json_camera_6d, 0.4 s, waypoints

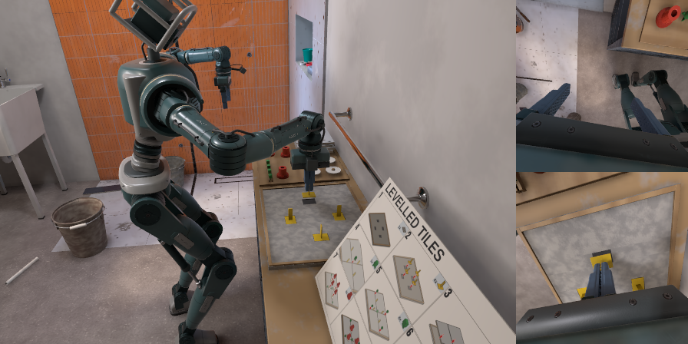R 158 45 1122, 4 88 47, 100 -6 3, 1. L -140 -316 1634, 6 89 45, -5 46 -89, 110. Base. Camera 635, -5 -89 -46
{"right": {"position": [0.158, 0.045, 1.122], "rotation": [-0.053, -0.464, 0.884, 0.998, -0.062, 0.027], "gripper": 0.001}, "left": {"position": [-0.140, -0.316, 1.634], "rotation": [0.997, -0.037, -0.070, -0.045, 0.456, -0.889], "gripper": 0.110}, "base": [0.000, 0.000, 0.000]}

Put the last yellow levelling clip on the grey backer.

{"right": {"position": [0.158, 0.053, 1.127], "rotation": [-0.055, -0.464, 0.884, 0.998, -0.064, 0.028], "gripper": 0.000}, "left": {"position": [-0.140, -0.316, 1.634], "rotation": [0.997, -0.037, -0.070, -0.045, 0.456, -0.889], "gripper": 0.110}, "base": [0.000, 0.000, 0.000]}
